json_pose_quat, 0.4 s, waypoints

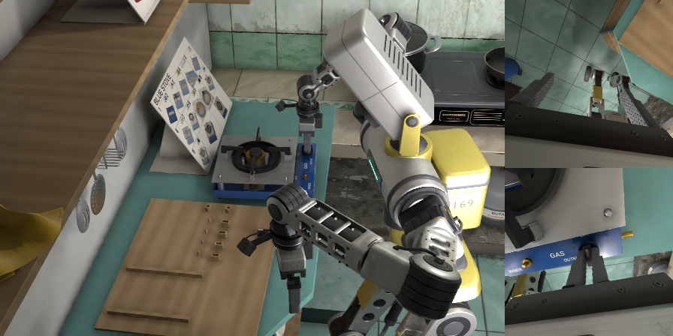R 169 -533 82, 0 -1 -100, -22 -98 1, 11. L 340 249 322, 0 0 -100, 0 -100 0, 110. Base. Camera 468 1188 1338, -6 -79 -61, -99 11 -5
{"right": {"position": [0.169, -0.533, 0.082], "rotation": [0.003, 0.994, -0.109, 0.001], "gripper": 0.011}, "left": {"position": [0.340, 0.249, 0.322], "rotation": [0.000, 1.000, 0.001, 0.000], "gripper": 0.110}, "base": [0.000, 0.000, 0.000]}

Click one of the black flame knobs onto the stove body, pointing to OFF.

{"right": {"position": [0.169, -0.533, 0.083], "rotation": [0.002, 0.994, -0.109, 0.000], "gripper": 0.021}, "left": {"position": [0.340, 0.250, 0.321]}}
